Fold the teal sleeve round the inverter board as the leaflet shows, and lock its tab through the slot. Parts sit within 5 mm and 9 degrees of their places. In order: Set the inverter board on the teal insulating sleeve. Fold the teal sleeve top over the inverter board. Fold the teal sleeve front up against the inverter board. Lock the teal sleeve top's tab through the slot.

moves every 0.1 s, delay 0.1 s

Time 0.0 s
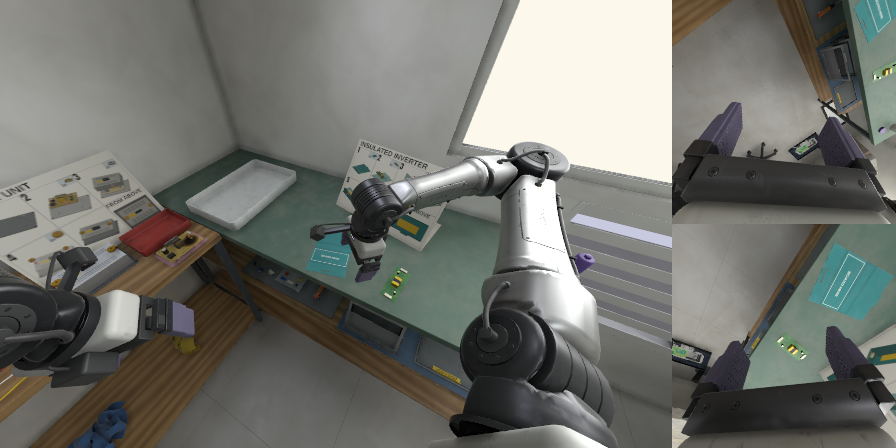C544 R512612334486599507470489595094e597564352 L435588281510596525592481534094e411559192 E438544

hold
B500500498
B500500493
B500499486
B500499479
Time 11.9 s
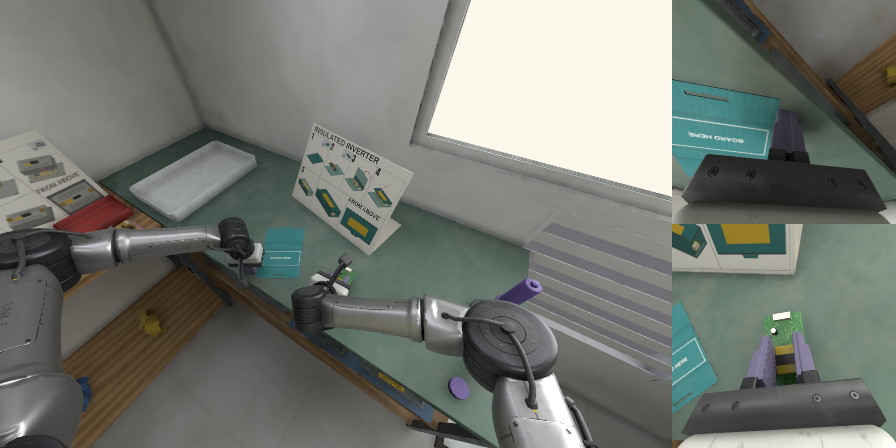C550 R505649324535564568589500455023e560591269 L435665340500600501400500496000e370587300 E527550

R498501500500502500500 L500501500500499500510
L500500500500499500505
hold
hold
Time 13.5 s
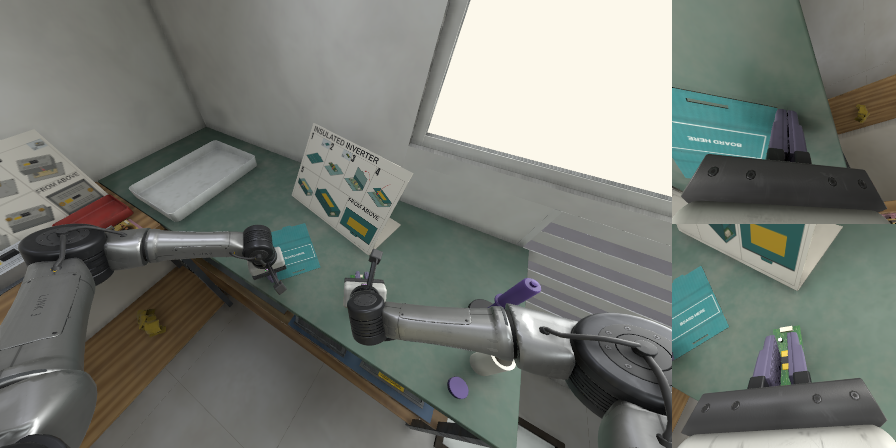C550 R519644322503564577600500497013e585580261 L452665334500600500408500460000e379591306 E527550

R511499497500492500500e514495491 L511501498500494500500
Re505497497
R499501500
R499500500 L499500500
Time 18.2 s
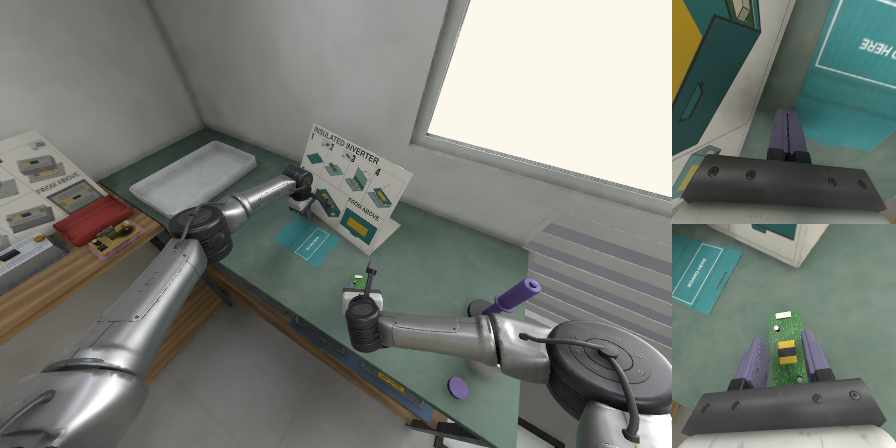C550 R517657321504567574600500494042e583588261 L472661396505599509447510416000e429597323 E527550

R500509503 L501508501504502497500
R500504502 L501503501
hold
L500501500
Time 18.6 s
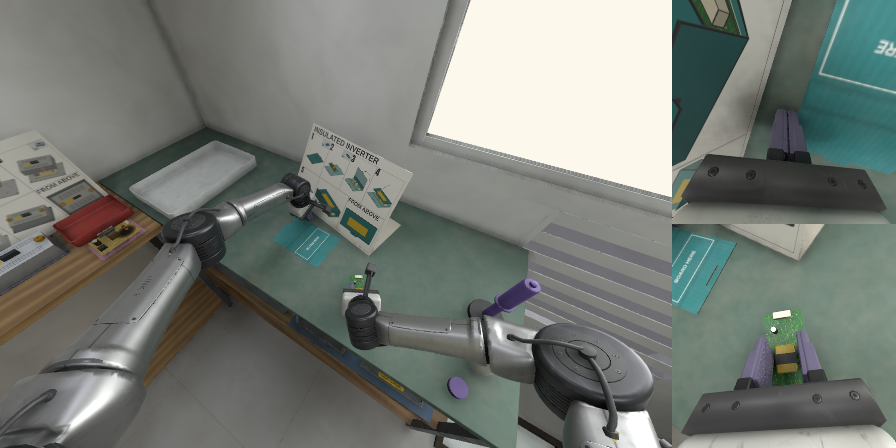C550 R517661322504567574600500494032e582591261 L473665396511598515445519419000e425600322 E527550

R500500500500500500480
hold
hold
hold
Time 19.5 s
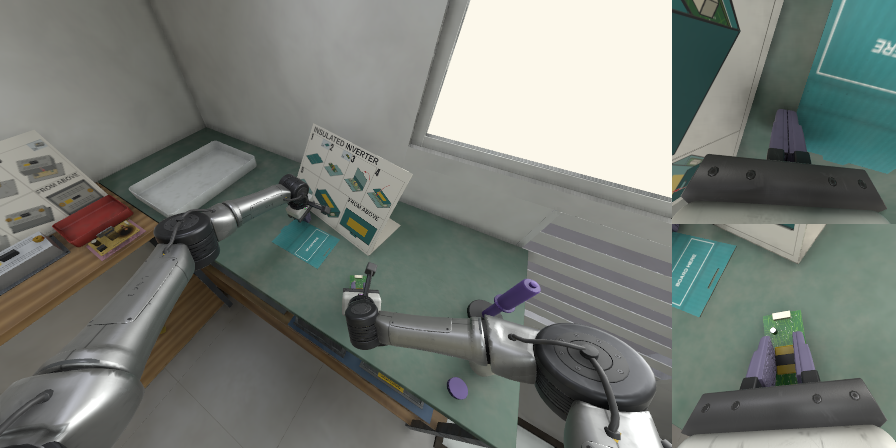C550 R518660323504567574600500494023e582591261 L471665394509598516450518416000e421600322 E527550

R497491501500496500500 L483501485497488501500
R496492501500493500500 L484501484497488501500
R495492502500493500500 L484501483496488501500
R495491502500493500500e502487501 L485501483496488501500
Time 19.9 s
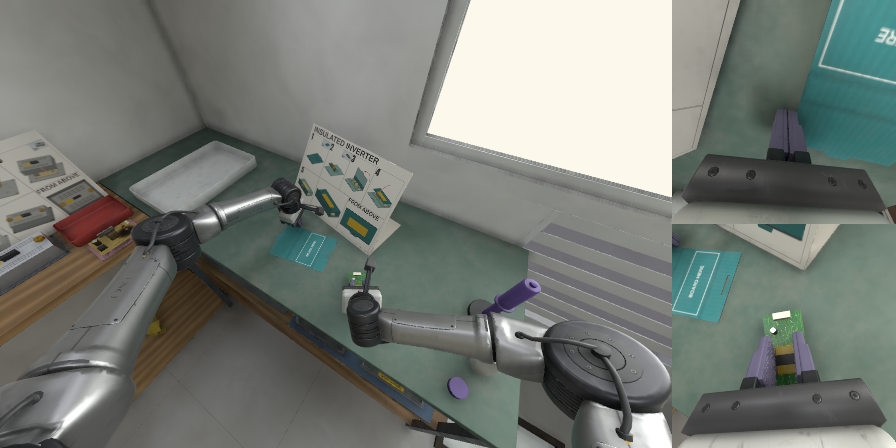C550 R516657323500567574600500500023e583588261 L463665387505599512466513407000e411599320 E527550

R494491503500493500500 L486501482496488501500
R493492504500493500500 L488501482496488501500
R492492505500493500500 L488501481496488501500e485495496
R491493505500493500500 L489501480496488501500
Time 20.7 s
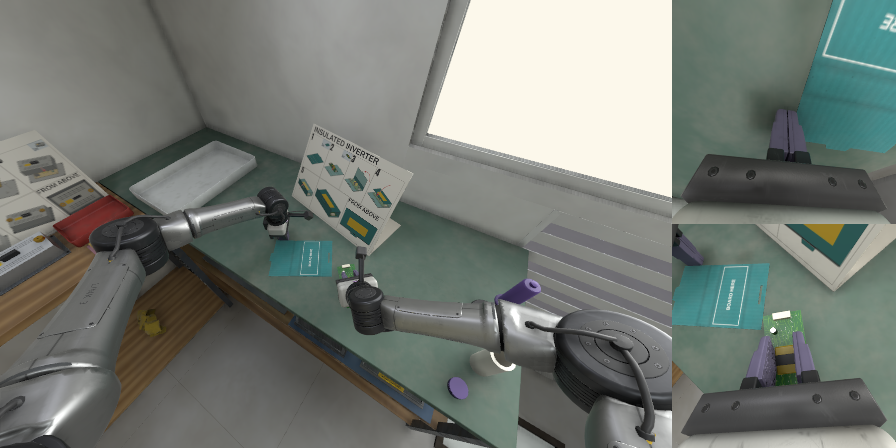C550 R510650327484567573598499522023e582580263 L453666371500600502502502400000e397597315 E527550

R490497505500493501500e495492503 L494501479499488500500
R490497505500493500500 L495501479499488500500
R490498506500493499500 L496501478499489500500
R489499506500493500500 L496501478500489500500
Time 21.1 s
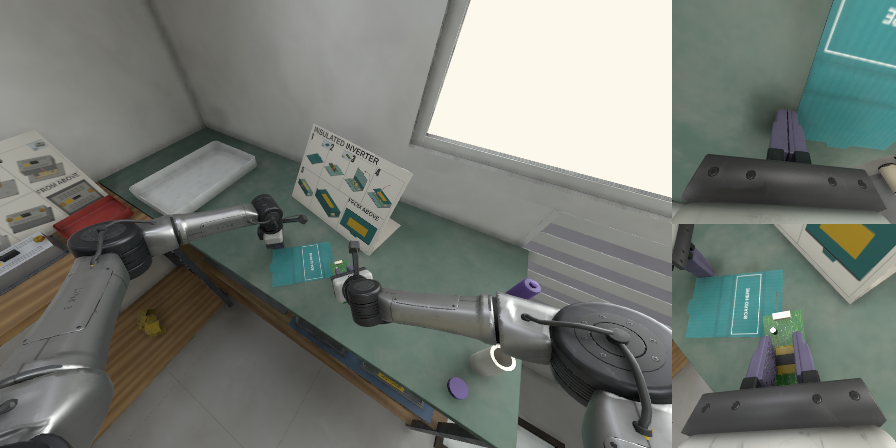C550 R506649329477567571595500531023e580578264 L450666363500600500518500402000e390596312 E527550

R489499505500493500500 L498501479500488500500
R490499505500493500500 L499501478499488500500
R490500505500493500500 L500501477499488500500
R490501506500493500500 L501501478500488500500
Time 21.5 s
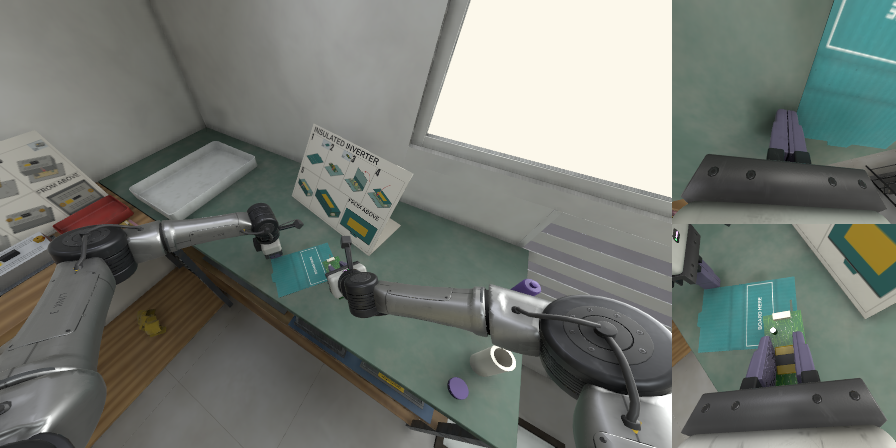C550 R500648332468567567591500542023e576576265 L449666353500600500538500407000e384595309 E527550

R489501506500492500500e493503503 L502501478500489500500
R490502505500492500500e493504503 L503501478500489500500
R491502505500493500500e494502502 L504501478499488500500
R491502505500493500500e492501503 L505501479499488500500
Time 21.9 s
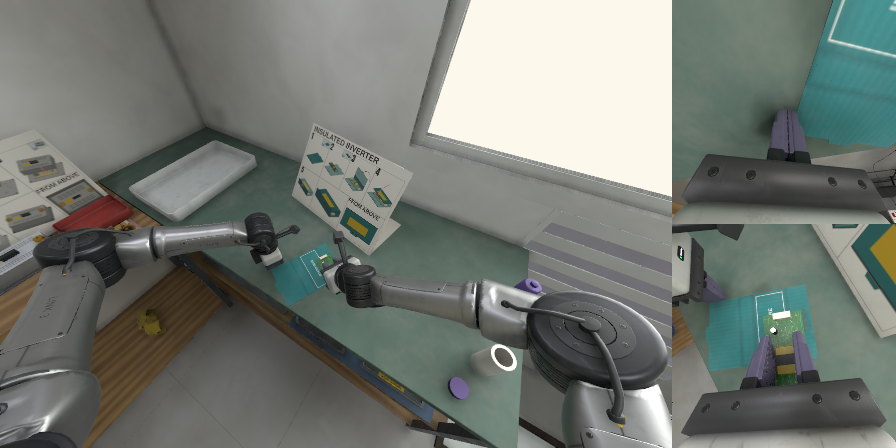C550 R496648335461567563585500553023e573576267 L450665343500600501554501416000e381595306 E527550

R491504505500493500500e490501504 L506501480500488500500
R491504505500493500500e491500503 L507501480500489500500
R492503504500493500500 L507501481499490500500
R494504503500493500500 L507500483499491500500
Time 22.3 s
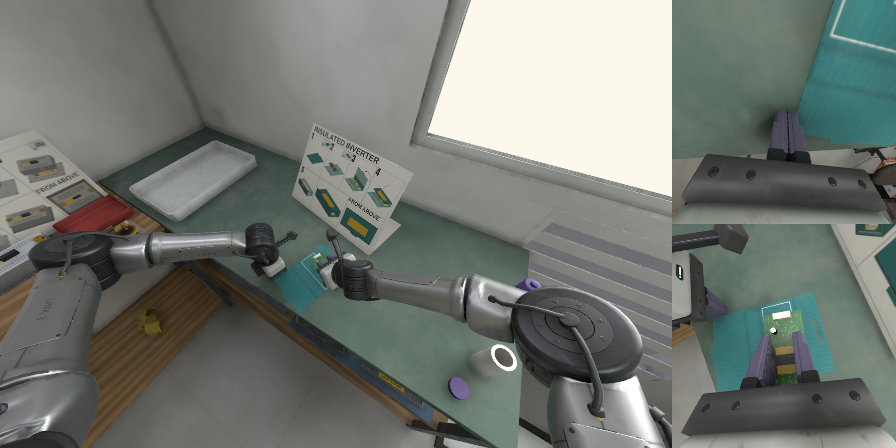C550 R492650337454567559579500562023e569577268 L452666335500600501568501427000e380596305 E527550

R495504503500493500500 L504494490500492500500
R495503503500493500500 L501486496500492500500
R495503503500493500500 L498480497500490500500
R496503502500493500500 L497480495500488500500
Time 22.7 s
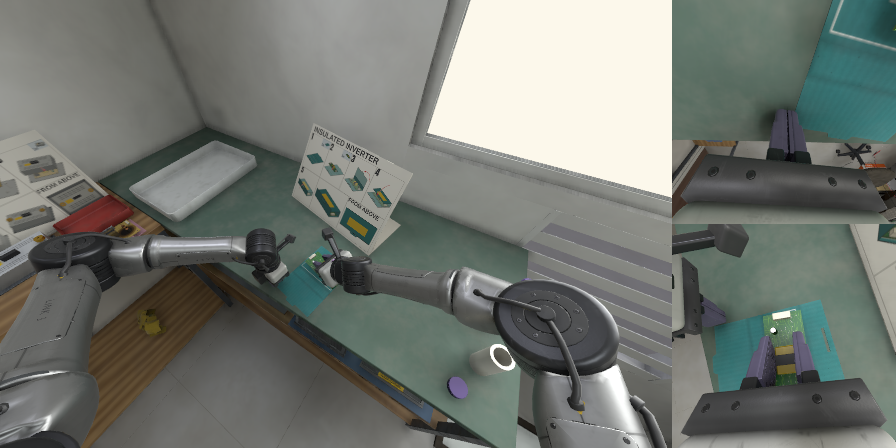C550 R489652338448567553572500570023e564574270 L454663330500600500577500436000e379595305 E527550

R498502501 L499487496500491500500
hold
hold
hold
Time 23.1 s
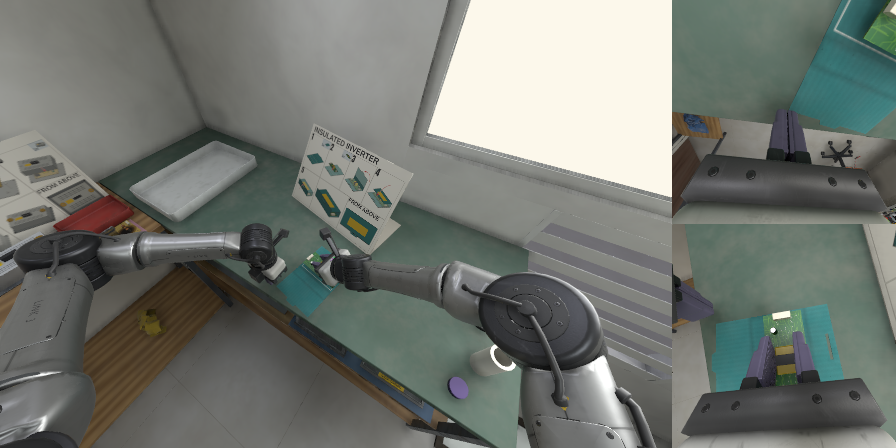C550 R488653339445567550567500574023e560572271 L453657328500600500584500446000e377593304 E527550

R497506503 L499500500
R495513504500499500500
R495516503
R497516503
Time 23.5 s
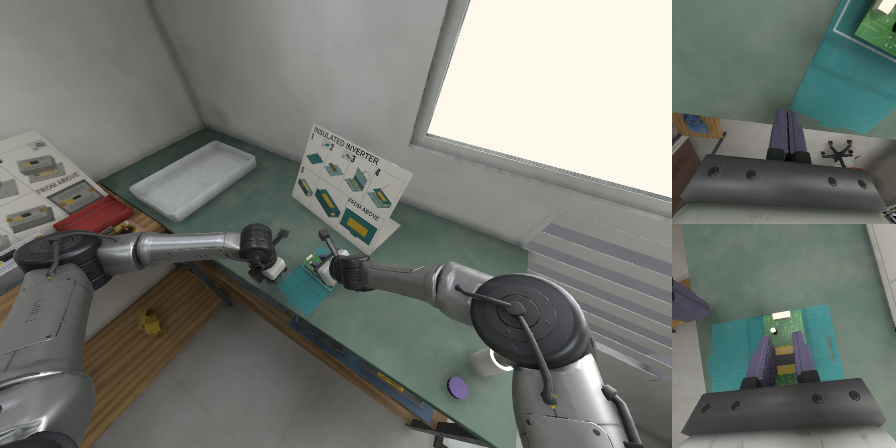C550 R487655340445567550567500574023e557574272 L453657328500600500584500446000e377593304 E527550

R499512502
R500508500500500500510
hold
hold
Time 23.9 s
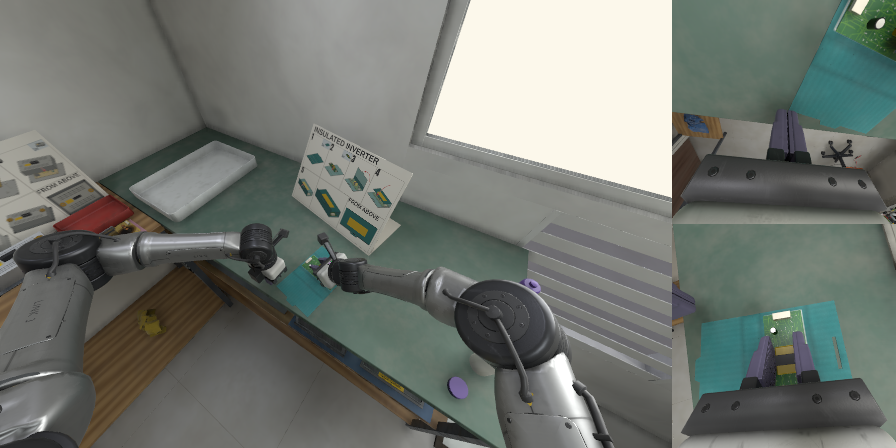C550 R486661341444567550566500575023e555578272 L453657328500600500584500446000e377593304 E527550

hold
R500499500500501501540
R498491499496504506540
R498484497492508510540
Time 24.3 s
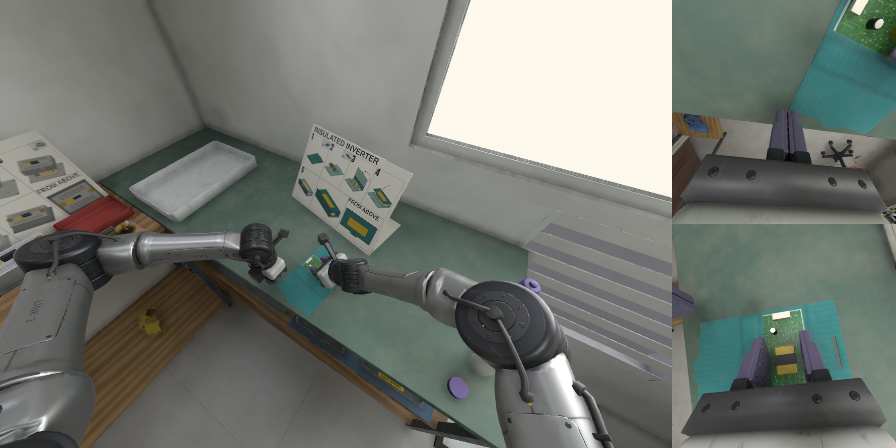C550 R486661341444566550567500574042e556579272 L453657328500600500584500446000e377593304 E527550

R498481495491510512540
R499483493490510513534
R500488492490510514500
R500491491491510513500
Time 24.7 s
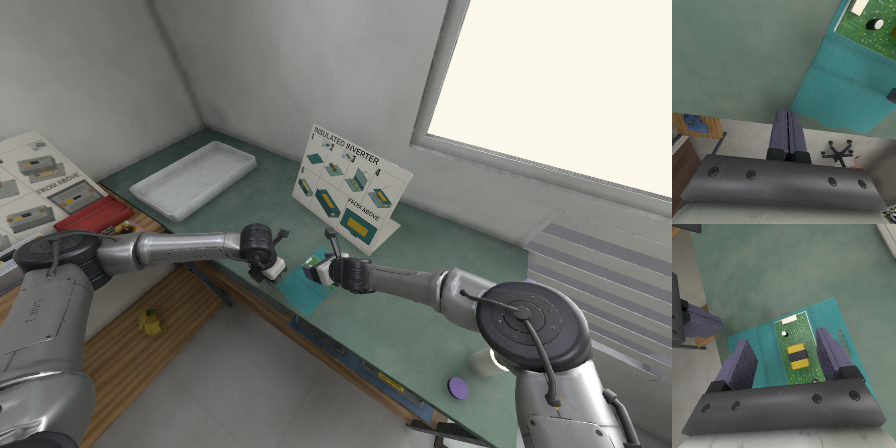C550 R485654339441563549574519565074e562577271 L453657328500600500584500446000e377593304 E527550

R500493490491509513500
R501493490490509513500e521517491
R502494490490510513500e520522490
R502495490491510514500e520525488
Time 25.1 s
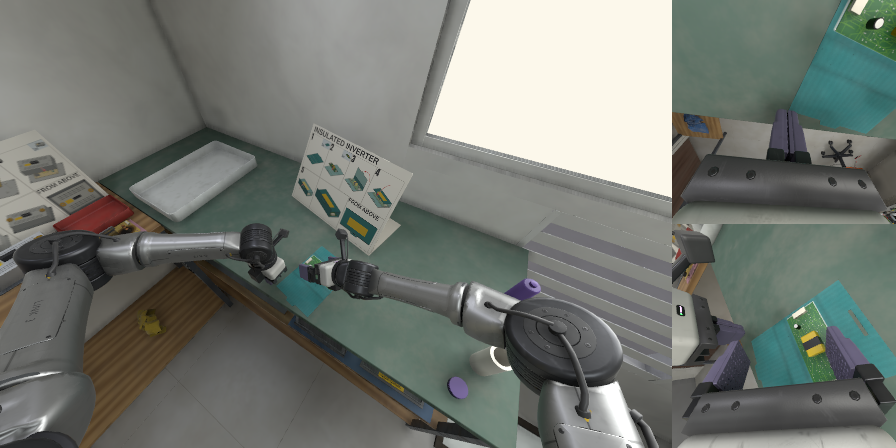C550 R486650335435558550576545547094e572584267 L453657328500600500584500446000e377593304 E527550

R503495491491510514500e519527486
R504496491490510513500e517529485 L500500500500497500500
R504497492490509513500 L500500500500481500500
R504497493491509513500 L500500500500463500500
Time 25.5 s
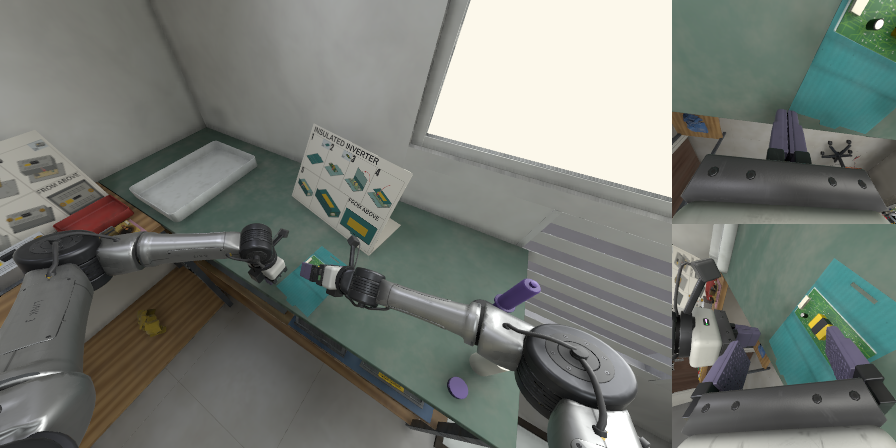C550 R487648330432552552570566527094e580596261 L453657328500600500585500448000e377593304 E527550

R504498495491510513500 L500500500500456500500e500501500
R505500496491510513500 L500500500500455500500
R505501498491510513500 L500500500500454500500
R505501499491510513500 L501501498500456500500
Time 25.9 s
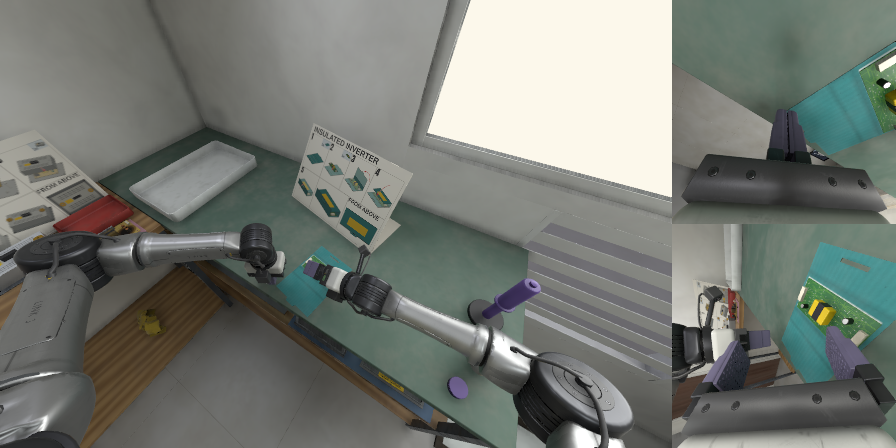C550 R489647328430547555560579509094e585609254 L453657328500600500600500498000e377594304 E527550

R506502500490509513500 L502503490500466500500
R507503502490509513500e500519488 L504506481500477500500
R507504504491510513500e498520488 L507514479500482500500
R506506505492510512500 L508519482500483500500e504509501
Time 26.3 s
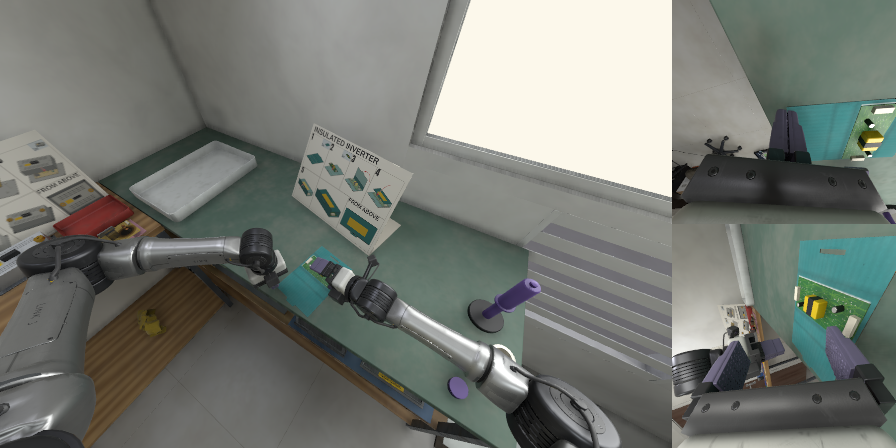C550 R491647328430541558543589489094e585619248 L454658325500600500585500553000e377596303 E527550

R504508503495506508500 L507517488500485500500e506508502
R501510501 L504511495500488500500
R500510501 L501506500500493500500
R500512500
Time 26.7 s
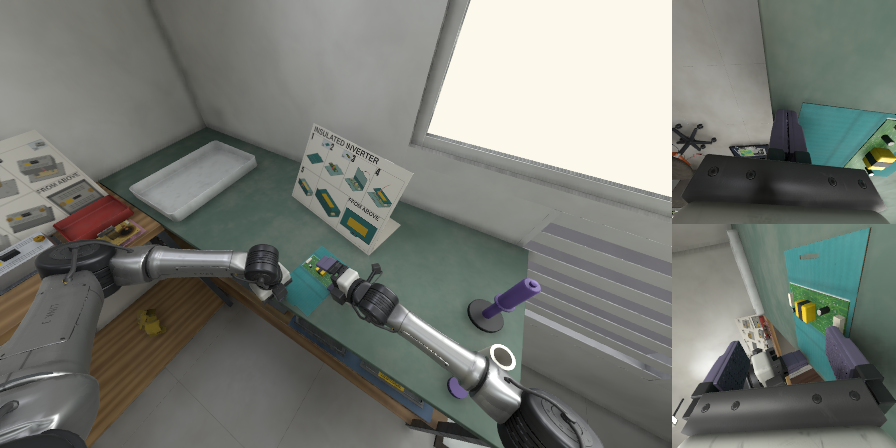C550 R493650329431537562527593476093e584625244 L457666319500600500568500573000e379600304 E527550

R500512500 L500501500
R499511500499500499500
hold
hold
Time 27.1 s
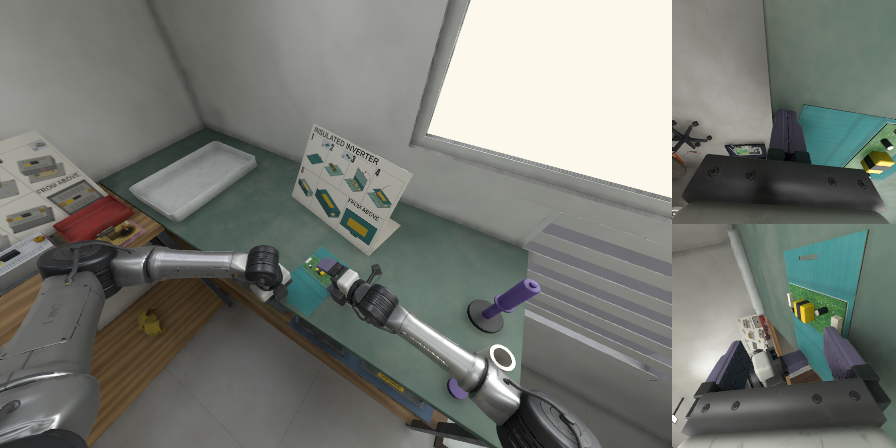C550 R493651329431537562528593476090e584625244 L457666318500600500567500574000e379600304 E527550

R500511500 L502501502
L503501504
L504501505
L504500504501500499500
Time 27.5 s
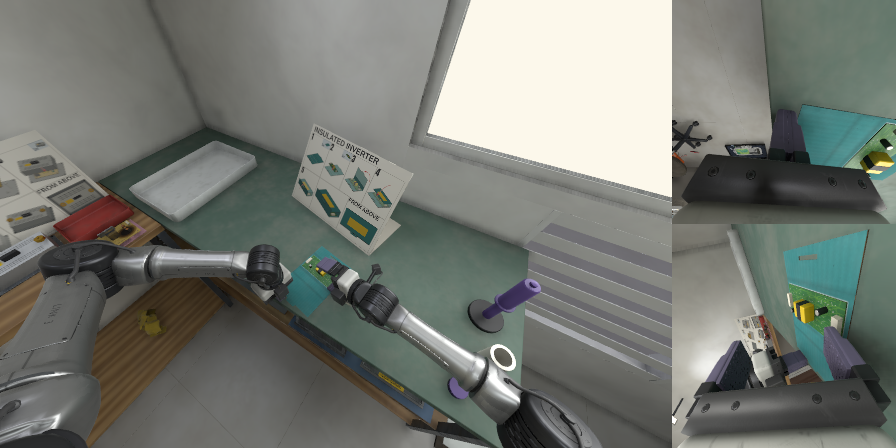C550 R493651329431537562528593476089e584625244 L457666319500600500567500574000e380600304 E527550

L503498503506500494500
L502495502512500489500
L502491501515500487500
L502488501515500487500
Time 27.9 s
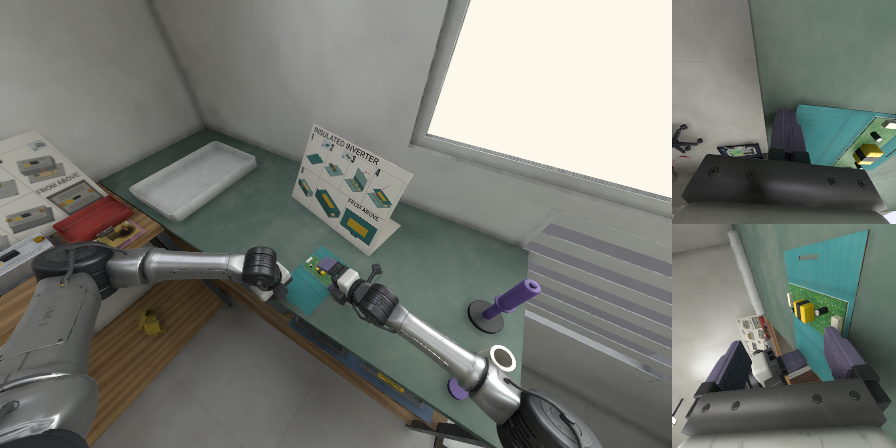C550 R494651330431537562528593476090e584625244 L458665320505600506566492574000e377599302 E527550

L504487503514500487500
L506486505514501487500
L509486508515501487500
L511487511515500487500
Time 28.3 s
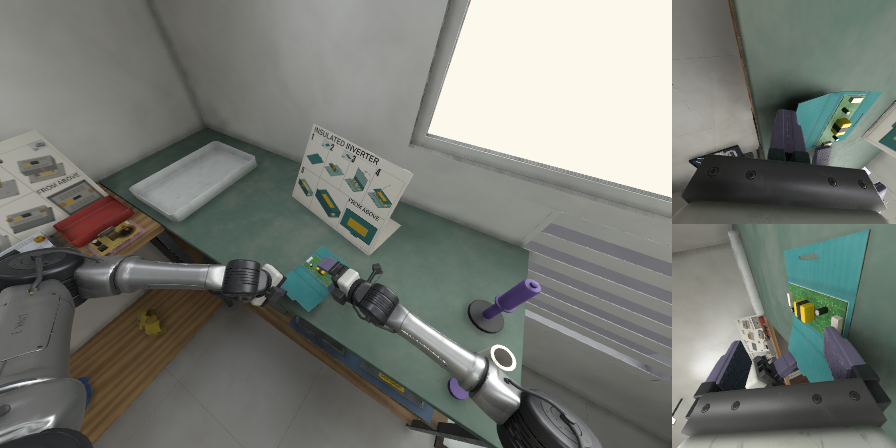C550 R494651330431537563528593476090e584625244 L459660321524593527562464569000e369596296 E527550

L514490514514500487500
L516492516513500487500
L517494518508500492500e508506506
L516498517e512506511
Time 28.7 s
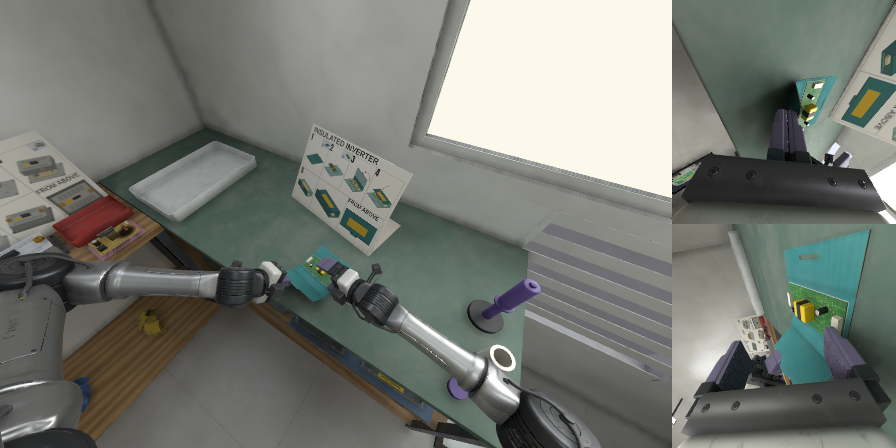C550 R494651330431536563528593476090e583626244 L465654328543576548551436557000e367597294 E527550

L508507509501500500500
L498517497
L494521493
L497519496
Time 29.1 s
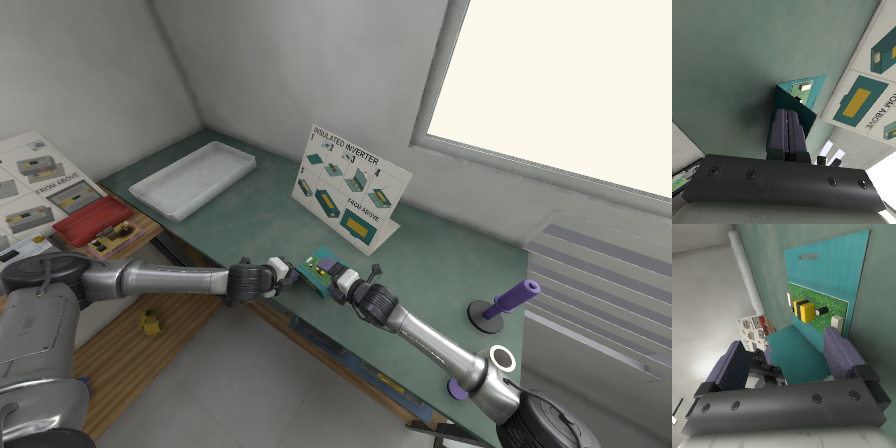C550 R494651330431536563528593476090e584626244 L469657332545574550550433555000e370600296 E527550

L501509500
L504499503e502506500
L505493506
L506493507
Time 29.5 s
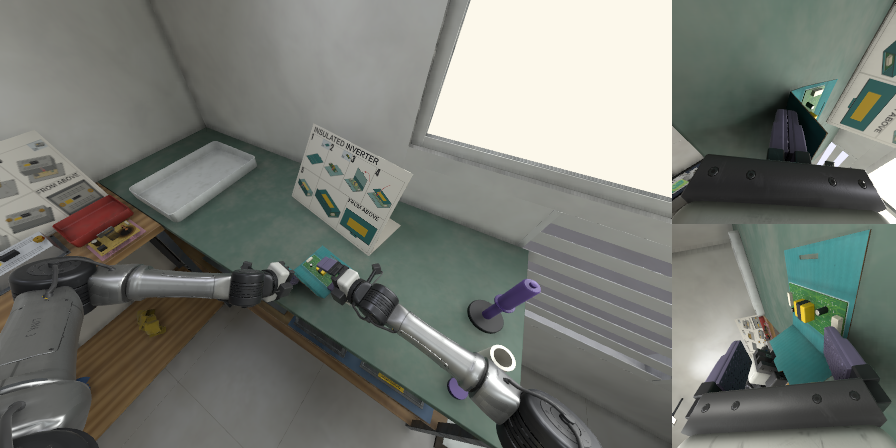C550 R494651330431536563528593476090e584625244 L469661332545574550550433555000e371602295 E527550

R498511498 L504495505
hold
hold
R498512498 L501500502
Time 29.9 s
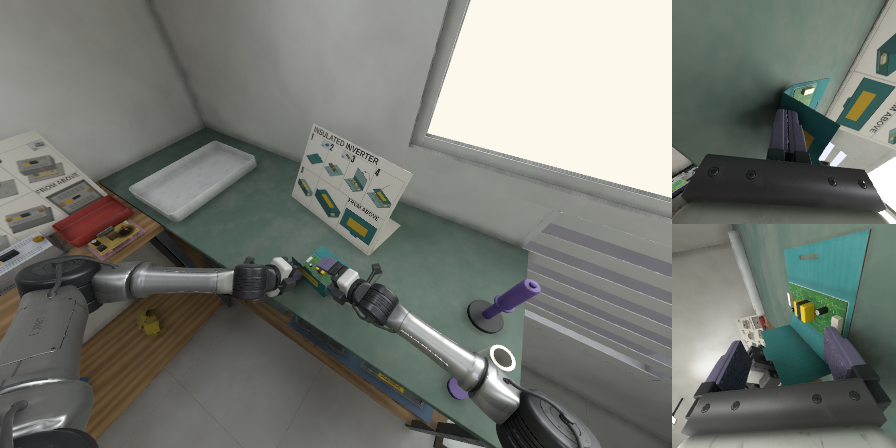C550 R494651330431536563528593476090e583625244 L471659334545574550550433555000e372603297 E527550

L503500505500501500500
L505499507
R498512498 L507497508
R499513498 L508496509
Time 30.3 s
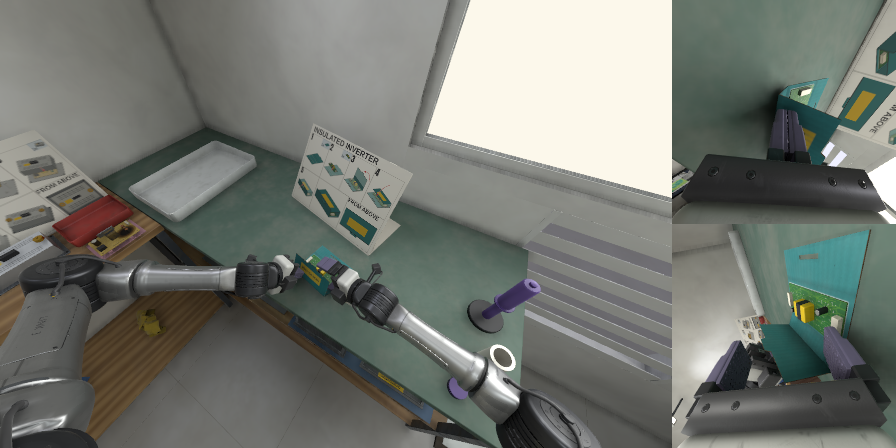C550 R494651330431536563528593476089e583625244 L472658336545574549550433555000e373603298 E527550

R499515497498500500491 L508497509
R500518496 L508498508
R501520496498500500479 L507498507
R501518496498500501500 L505501505
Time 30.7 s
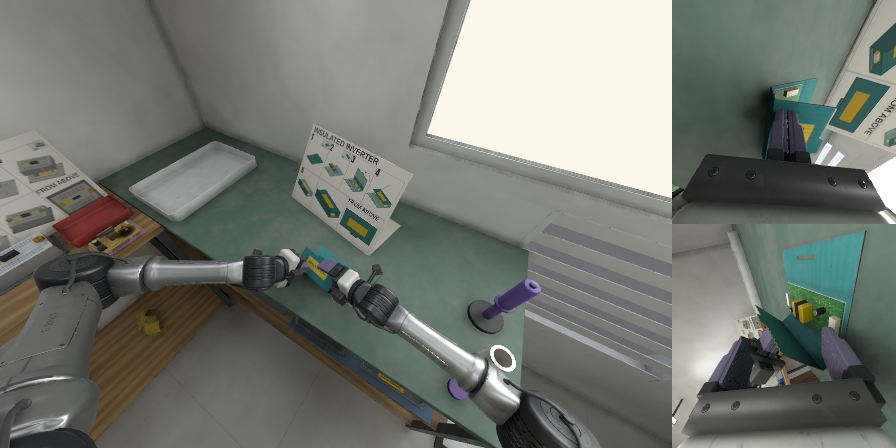C550 R494652329431537563528593476076e584626243 L476657340545574549550433555000e377605300 E527550

R501516496498500501490
R501518495
R501516496498500500490 L499503498499500501500
R501519495497500500500 L500503499494500505500
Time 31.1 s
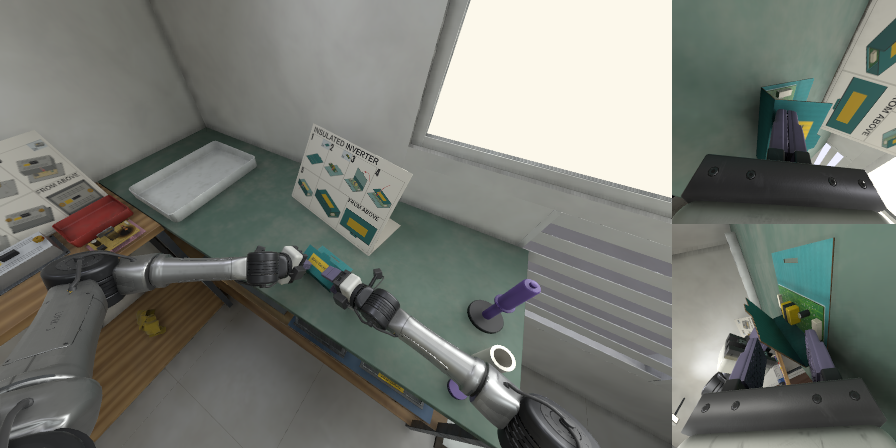C550 R495655329431536563526593476050e584627242 L477656341545574549550433554000e378605301 E527550

R501515495497499500490 L500503499488500510500
R501518495 L500504500486500513500
R501514495497500500500 L500503499486500513500e518494515
R501514495 L500502498491500508500
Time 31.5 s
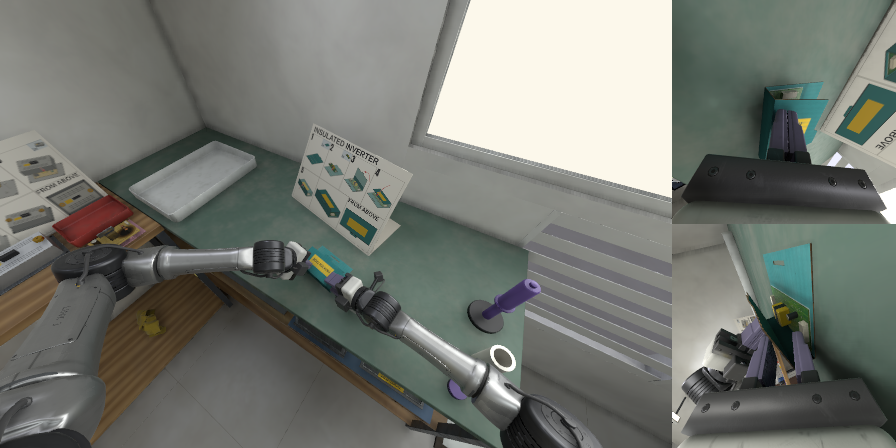C550 R496658328430535562525594475023e585627242 L478657342535585538558448563000e383604305 E527550

hold
hold
R500514495497500498492
L500501498
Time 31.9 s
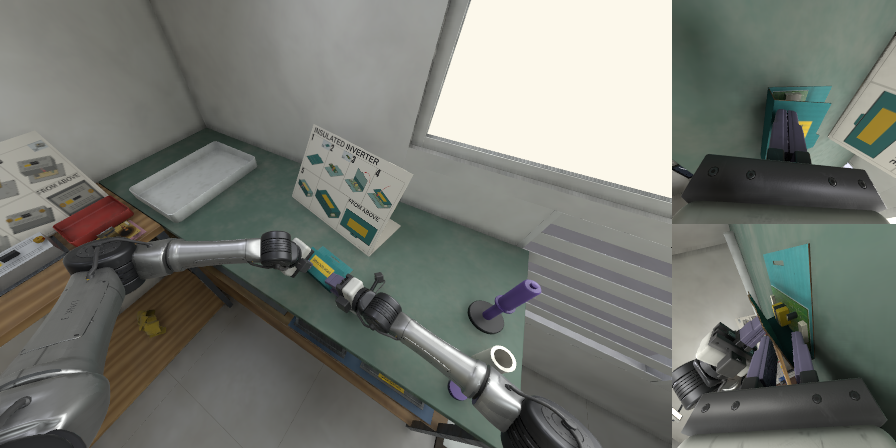C549 R496659328430534562524594476022e585627241 L478657342529590531561457567000e386603307 E527550

hold
hold
L500500499499500501500
L500496500494500506500
